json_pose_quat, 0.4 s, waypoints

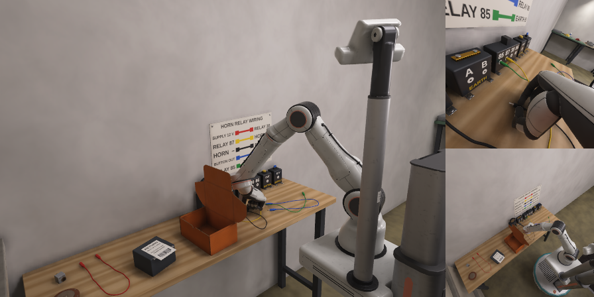R 645 95 -3, 28 7 -96, 25 -97 0, 0, tips 25 53 154, 26 78 156, 9 62 94, -14 57 84, -30 58 75. Base. Camera -528 894 761, 83 -48 -28, -51 -86 -5
{"arm": {"position": [0.645, 0.095, -0.003], "rotation": [0.017, -0.982, -0.124, -0.143], "gripper": 0.000, "thumb": [0.025, 0.053, 0.154], "index": [0.026, 0.078, 0.156], "middle": [0.009, 0.062, 0.094], "ring": [-0.014, 0.057, 0.084], "little": [-0.030, 0.058, 0.075]}, "base": [0.000, 0.000, 0.000]}

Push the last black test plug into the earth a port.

{"arm": {"position": [0.642, 0.088, 0.027], "rotation": [0.015, -0.982, -0.122, -0.144], "gripper": 0.001, "thumb": [0.028, 0.073, 0.143], "index": [0.030, 0.060, 0.145], "middle": [0.009, 0.063, 0.088], "ring": [-0.014, 0.059, 0.078], "little": [-0.031, 0.059, 0.071]}, "base": [0.000, 0.001, 0.000]}
